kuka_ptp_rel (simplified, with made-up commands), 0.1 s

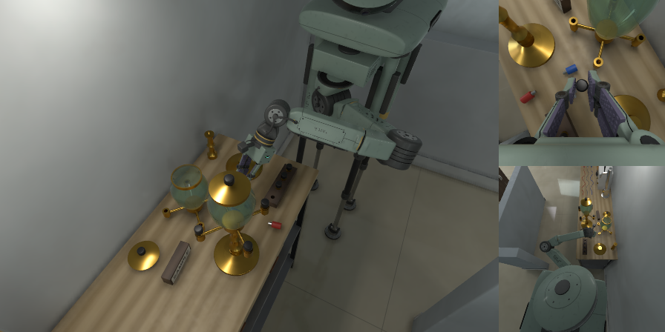R joints -63 101 68 130 92 80 -54, 679 -68 115, 50 -16 -85, -31 -95 0, 20. Torso joints 604. Base. Camera 1170 336 922, -52 -40 -76, -60 80 -1

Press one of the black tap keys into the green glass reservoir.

PTP_REL {A1 1.74, A2 -0.51, A3 0.91, A4 -1.52, A5 0.31, A6 -1.11, A7 3.48}
GRIP(12.1)
